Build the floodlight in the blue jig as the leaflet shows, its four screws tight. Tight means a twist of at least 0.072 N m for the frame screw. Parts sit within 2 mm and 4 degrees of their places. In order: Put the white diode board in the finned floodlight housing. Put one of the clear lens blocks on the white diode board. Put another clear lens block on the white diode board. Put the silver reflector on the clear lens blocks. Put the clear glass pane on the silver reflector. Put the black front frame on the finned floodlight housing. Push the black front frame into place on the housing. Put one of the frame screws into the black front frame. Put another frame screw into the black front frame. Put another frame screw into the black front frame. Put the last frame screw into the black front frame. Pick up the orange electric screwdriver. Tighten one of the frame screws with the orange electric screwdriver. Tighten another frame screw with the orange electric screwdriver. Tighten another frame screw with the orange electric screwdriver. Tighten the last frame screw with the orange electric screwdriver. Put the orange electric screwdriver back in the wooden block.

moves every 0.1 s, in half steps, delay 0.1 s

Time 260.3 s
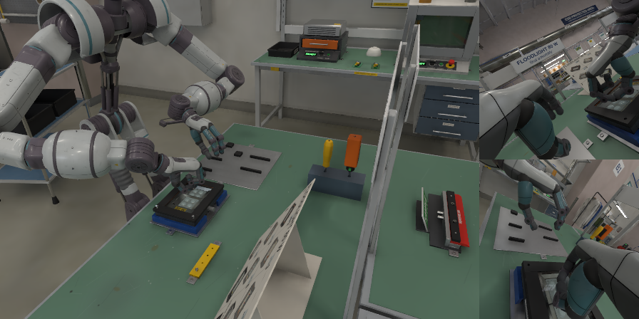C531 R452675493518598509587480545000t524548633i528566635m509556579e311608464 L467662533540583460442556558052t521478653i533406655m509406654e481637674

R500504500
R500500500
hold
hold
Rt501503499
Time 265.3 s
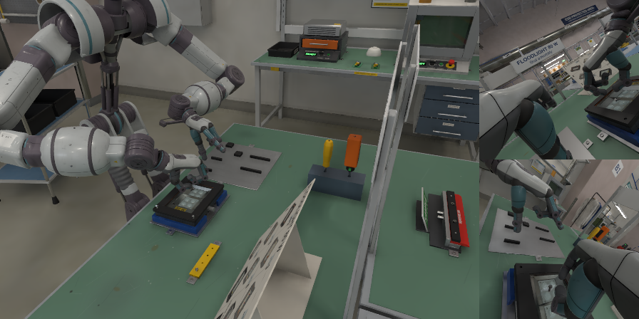C531 R453671490518598509587480545005t524540633i526576635m509554592e312606463 L467662533540583460442556558083t521513652i522375654m508445593e481637674

R478494475507506485500 L498500490501502507500t500490501i500506500
R468490464507508479500 L497500488503504508500t500489501i500509500
R463488460508508477500 L496500485502504510500t500490500i500509500
R465490460510508478500e445472510 L497500483502504510500t500491500i500510500
R469492462510510478500e449486517 L497500483504504511500t500491499i500510499
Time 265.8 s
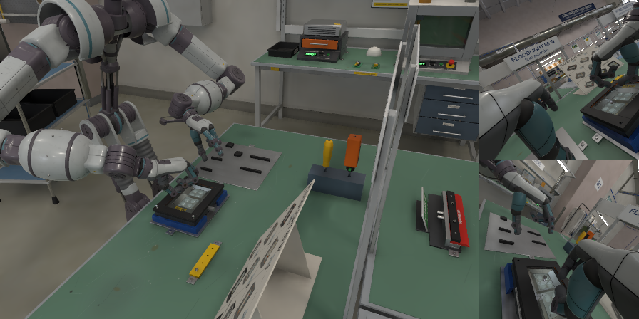C531 R447668483533593513585464538005t524540633i526576635m509554593e301600464 L466662529533586461440551561061t521498654i521388655m508445593e482636672

R470492460510510478500e448510529 L497500481503504512500t500491499i500510494
R467494461510508478500e448534543 L496502479502506514500t500492496i501510489
R472494465509506480500e456544544 L494500473504506515500t501491490i503509485
R477496472507506485500 L494498473504508515500t502490483i503508486
R486500483504504491500 L494502473503508517500t502492484i502508492
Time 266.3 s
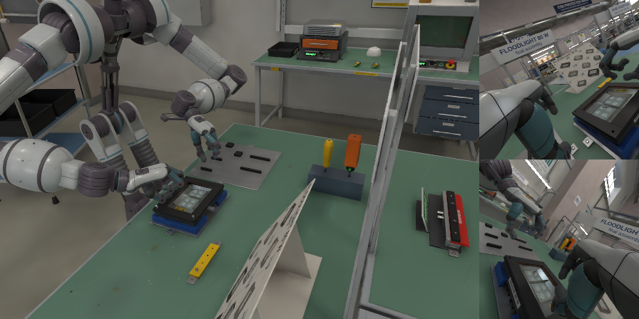C531 R440666473551584518579446529005t524540633i526576635m509554593e288603472 L464662524520590462437542566036t522482646i524406640m508445593e484635668

R494496493 L497500472503508517500t501492490i501509497e513484482
L495502472503508517500t500492497i501510500e512484479
L495500472503506517500t500490499i501511500e512486479
L493502473503506519500i500505500e509488480
L494502473503508519500t500495500i500504500
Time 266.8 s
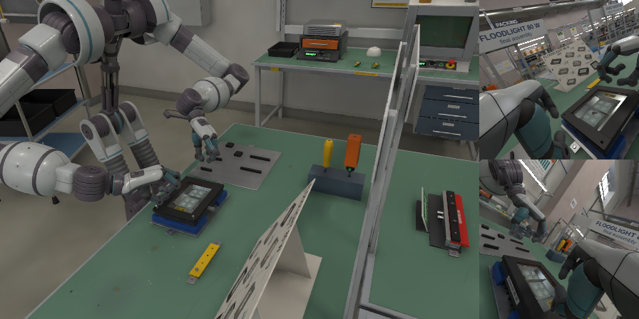C531 R439665472553583518578444527005t524540633i526576635m509554593e285607476 L462663516504593464436530571015t524468634i526421635m508445593e487632662

L494502473503508517500t500494500
L494502473502508516500t500502499i500503499
L495500472501508518500t501495497i502510496m500500497
L495502472501508518500t500499500i500499500m500500501
L495502472501508518500t500498501i499497501m500500501
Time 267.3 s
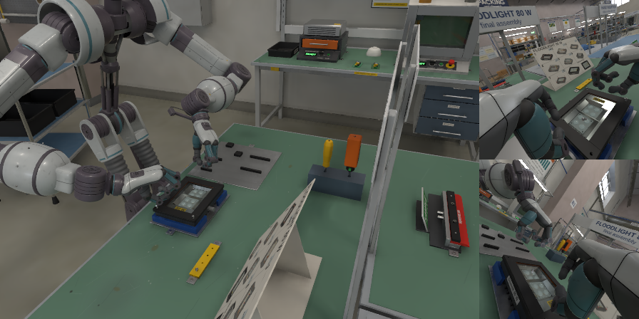C531 R439665472553583518578444527005t524540633i526576635m509554593e285607476 L460663509486593467438518576005t524462632i527428633m508445591e489629657

L494502473501506518500t500500501i499498501
L494504473501506518500t500498500i500499500
L493506473501508518500i500499500e510488478
L494510473502508516500
L498514475502506514500
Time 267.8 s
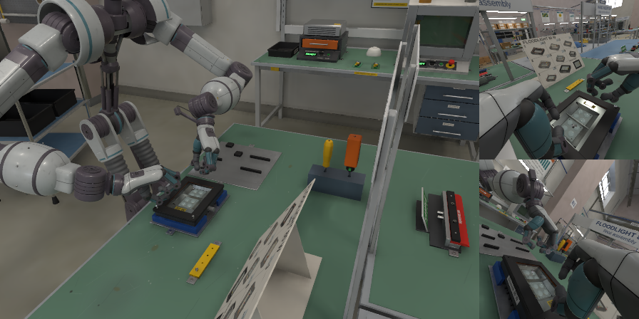C531 R439665472553583518578444527005t524540633i526576635m509554593e285607475 L458664502469590469441507580005t524460633i527424635m508446593e491627652

L496518479501504513500
L496522480499504513500
L496526485500504511500
L498528490
L500526496499502502500
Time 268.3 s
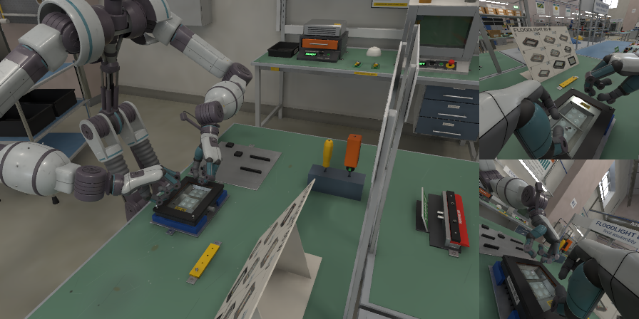C531 R439665472553583518578444527005t524540633i526576635m509554593e285607475 L456670496458586471444500583005t524460633i527423635m508446593e491627647

L500522500499500502500
L500512500
R500500500 L500506500500500500500
hold
hold
hold
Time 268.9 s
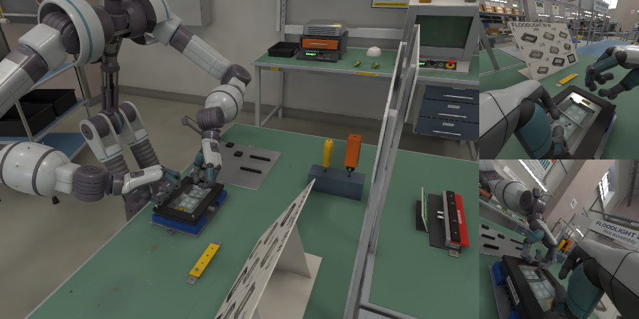C531 R439665472553583518578444527005t524540633i526576635m509554593e285607475 L456674496457586471444500583005t524460633i527423635m508446593e489628647

L498500499
L495500496
L492500494
L492500494e501496492
L492500494
L494498493
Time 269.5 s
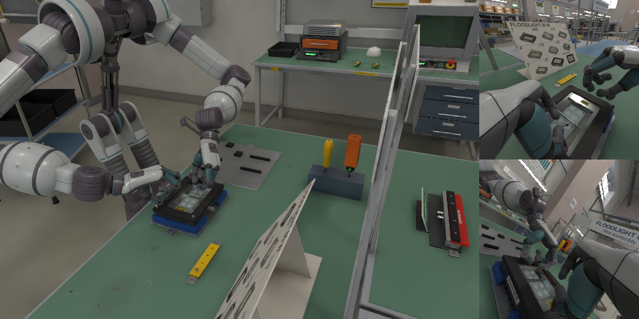C531 R439665472553583518578444527005t524540633i526576635m509554593e285607475 L455674495457586471444500583005t524460633i527423635m508446593e489628646

L494500495
L494500495
L495502496
L497506497
L500508500
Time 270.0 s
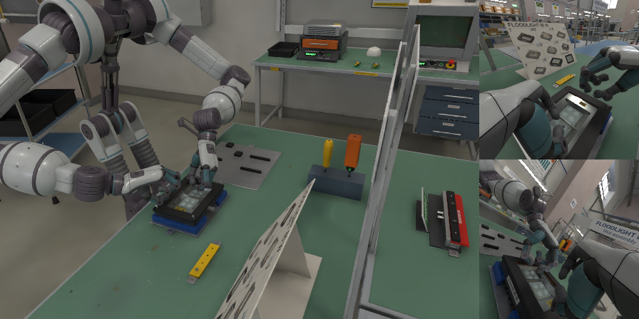C531 R439665472553583518578444527005t524540633i526576635m509554593e285607475 L453674494457586471444500583005t524460633i527423635m508446593e489629644

L499510502
L500508500
hold
L500502500
hold
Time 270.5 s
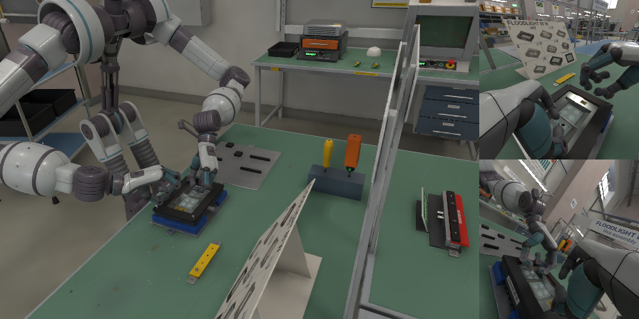C531 R439665472553583518578444527005t524540633i526576635m509554593e285607475 L453676493457586471444500583005t524460633i527423635m508446593e488630644

L500502500
L500502500
hold
L500502500
L500502500
hold
L500504500
hold
L500500500t499501501
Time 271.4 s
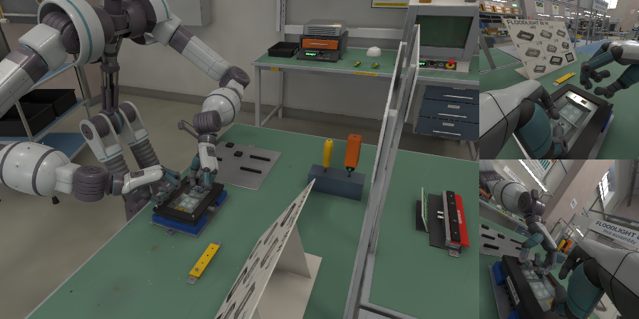C531 R439665472553583518578444527005t524540633i526576635m509554593e285607475 L453677494457586471444500583005t525460633i527423635m508446593e488630644

hold
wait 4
L500498500
Lt499501501
L500494500
L500492500
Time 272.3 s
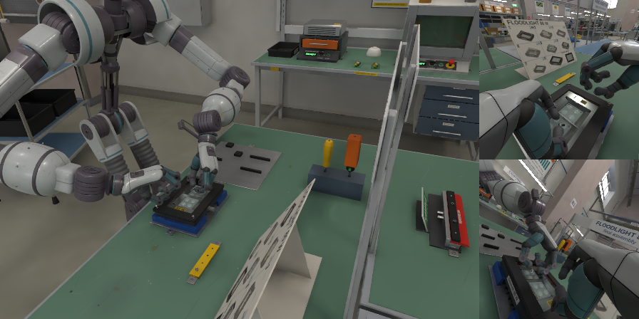C531 R439665472553583518578444527005t524540633i526576635m509554593e285607475 L453676494457586471444500583006t524461634i527423635m508446593e488630644

Lt501500499
L499498502
hold
hold
hold
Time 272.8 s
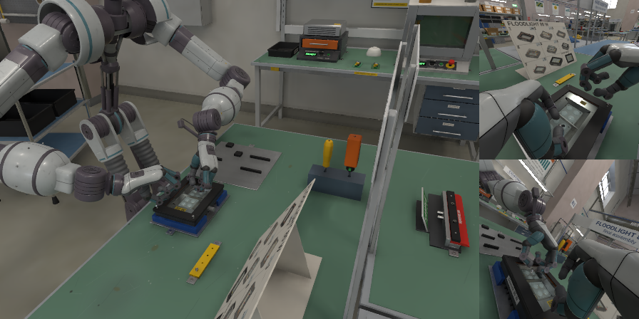C531 R439665472553583518578444527005t524540633i526576635m509554593e285607475 L453675494457586471444500583006t524461633i527423635m508446593e488630644

hold
L500502500
L500504500
hold
L500502500
L500502500
hold
L500502500
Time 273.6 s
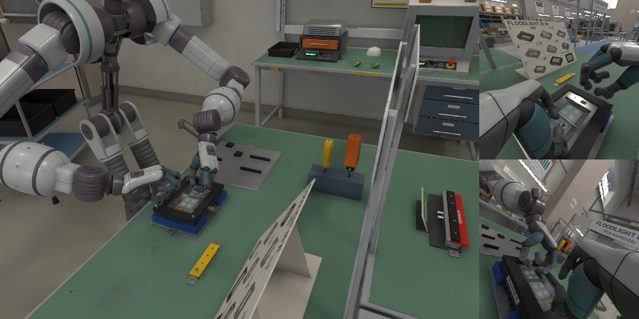C531 R439665472553583518578444527005t524540633i526576635m509554593e285607475 L453676494457586471444500583006t524461633i527423635m508446593e488630644

hold
L500502500
hold
L500502500
L500502500
hold
L500502500
